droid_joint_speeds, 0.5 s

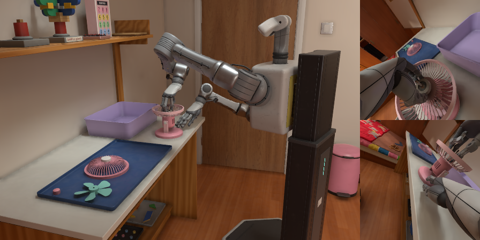R joints 37 22 -19 89 -114 88 132, 573 -42 1, 2 6 -100, 10 99 6, 39, tips 30 105 101, 29 155 104, 4 165 110, -19 157 105. L joints 110 35 -112 79 -74 99 -22, 601 135 139, 3 2 -100, 21 -98 -2, 35, tips 14 -25 134, 26 -77 135, 7 -76 135, -11 -47 60. Torso joints 613. Base. Camera -539 1296 594, 64 -70 -30, -74 -67 -3

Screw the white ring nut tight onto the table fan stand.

[0.00, 0.00, 0.00, 0.00, 0.00, 0.00, 0.00, 0.77, 0.000, 0.000, 0.000, 0.000, 0.000, 0.000, 0.000, 0.000, 0.000, 0.000, 0.000, 0.000, 0.11, 0.42, 0.07, 0.83, -0.93, -0.76, -1.18, 0.80, 0.000, 0.000, 0.000, 0.000, 0.000, 0.000, 0.000, 0.000, 0.000, 0.000, 0.000, 0.000, 0.000, 0.000, 0.000, 0.000]
